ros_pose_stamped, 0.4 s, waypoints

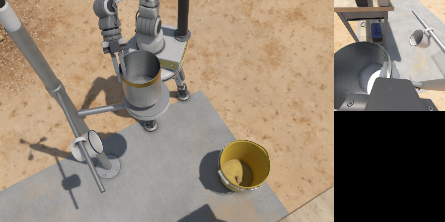R 437 46 1011, 62 35 -70, 49 -87 0, 9. Camera 958 376 1936, -42 -14 -90, -27 96 -2
pose: {position: {x: 0.4369, y: 0.0457, z: 1.0111}, orientation: {x: -0.891, y: -0.235, z: -0.375, w: 0.098}}
gripper: {position: 0.0090}

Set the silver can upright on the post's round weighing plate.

pose: {position: {x: 0.4374, y: 0.0522, z: 1.0025}, orientation: {x: -0.892, y: -0.235, z: -0.373, w: 0.104}}
gripper: {position: 0.0000}
